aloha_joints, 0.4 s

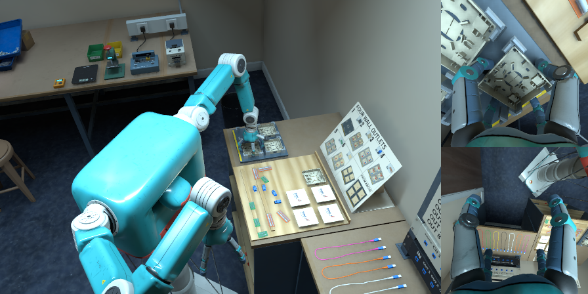R joints 96 53 -49 103 113 -114 -11, 382 -172 1314, 0 0 -100, 0 100 0, 126, tips 0 -73 123, 72 0 123, 0 72 123, -72 0 123. L joints 26 105 -103 102 -68 13 -72, 102 634 852, 0 -1 -100, 59 -80 1, 88, tips 0 51 123, 51 0 123, 0 -50 123, -50 0 123. Torso joints 569. Base. Camera 682 -598 2170, -38 62 -69, 88 47 -7
[0.449, 1.841, -1.799, 1.776, -1.188, 0.222, -1.252, 0.70, 0.000, 0.051, 0.123, 0.051, 0.000, 0.123, 0.000, -0.050, 0.123, -0.050, 0.000, 0.123, 1.672, 0.923, -0.858, 1.800, 1.969, -1.997, -0.199, 1.00, 0.000, -0.073, 0.123, 0.072, 0.000, 0.123, 0.000, 0.072, 0.123, -0.072, 0.000, 0.123, 0.569, 0.000, 0.000, 0.000]

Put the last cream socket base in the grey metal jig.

[0.458, 1.898, -1.785, 1.820, -1.186, 0.249, -1.261, 0.72, 0.000, 0.053, 0.123, 0.052, 0.000, 0.123, 0.000, -0.052, 0.123, -0.052, 0.000, 0.123, 1.671, 0.924, -0.858, 1.802, 1.970, -1.997, -0.199, 1.00, 0.000, -0.073, 0.123, 0.072, 0.000, 0.123, 0.000, 0.072, 0.123, -0.072, 0.000, 0.123, 0.569, 0.000, 0.000, -0.001]
